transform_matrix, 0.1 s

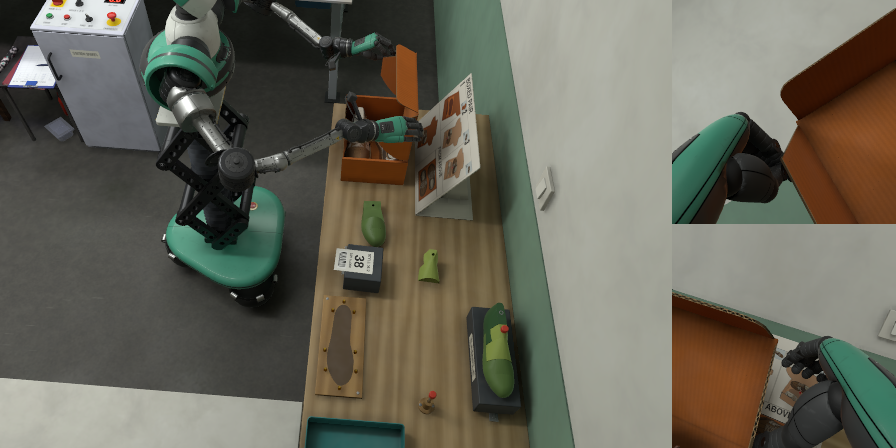R 649 -172 280, 40 47 -79, 89 1 46, 82, tips 18 -1 125, 21 95 125, 4 95 125, -12 96 122, -27 94 108. L 617 173 270, 87 -12 -47, -47 2 -88, 0, tips 12 -54 118, 20 -41 121, 1 -52 126, -13 -50 121, -27 -53 109. Base. Camera 458 -1384 1513, 0 57 -82, 100 5 4
right matrix: -0.224 0.890 0.397 0.649 0.880 0.011 0.474 -0.172 0.418 0.456 -0.786 0.280; gripper: 0.082; thumb: 0.018 -0.001 0.125; index: 0.021 0.095 0.125; middle: 0.004 0.095 0.125; ring: -0.012 0.096 0.122; little: -0.027 0.094 0.108
left matrix: -0.117 -0.470 0.875 0.617 -0.992 0.017 -0.123 0.173 0.043 -0.882 -0.469 0.270; gripper: 0.000; thumb: 0.012 -0.054 0.118; index: 0.020 -0.041 0.121; middle: 0.001 -0.052 0.126; ring: -0.013 -0.050 0.121; little: -0.027 -0.053 0.109
base: 0.000 0.000 0.000

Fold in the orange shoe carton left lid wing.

right matrix: -0.246 0.940 0.237 0.652 0.804 0.061 0.592 -0.156 0.542 0.336 -0.770 0.278; gripper: 0.081; thumb: 0.018 0.000 0.125; index: 0.021 0.095 0.126; middle: 0.004 0.096 0.125; little: -0.028 0.097 0.106
left matrix: -0.192 -0.467 0.863 0.614 -0.981 0.069 -0.181 0.161 0.025 -0.881 -0.472 0.270; thumb: 0.019 -0.076 0.105; index: 0.020 -0.031 0.115; middle: 0.005 -0.039 0.119; ring: -0.013 -0.051 0.121
